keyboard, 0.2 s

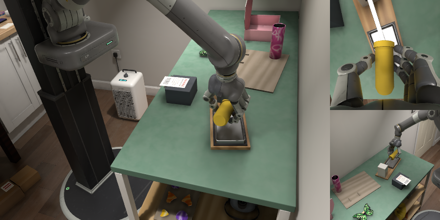R 149 640 815, 6 96 28, 88 7 -46, 46, tips 0 -38 176, 30 32 179, 0 32 178, -30 28 179. Base. Camera 750, -6 60 79, 99 10 0

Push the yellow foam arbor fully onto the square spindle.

> d3 f2 s1 i1 q1 x15
